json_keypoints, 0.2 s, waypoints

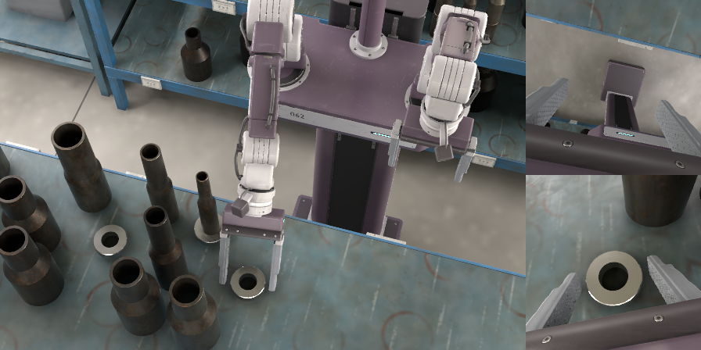R 626 -86 1418, 67 9 -73, 13 -99 0, 85. L 391 188 1593, 0 0 -100, 0 -100 0, 110. Camera 1196 149 2869, -48 -16 -86, -29 96 -2
{"right": {"points": [545.2, -96.3, 1505.9, 619.1, -33.7, 1417.9, 633.0, -137.5, 1418.0]}, "left": {"points": [391.8, 187.7, 1712.8, 391.4, 122.7, 1592.8, 391.4, 252.7, 1592.8]}}

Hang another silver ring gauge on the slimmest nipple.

{"right": {"points": [544.8, -96.9, 1504.0, 619.1, -34.3, 1416.3, 632.9, -138.1, 1416.4]}, "left": {"points": [389.4, 187.4, 1713.5, 389.3, 122.4, 1593.5, 389.2, 252.4, 1593.5]}}
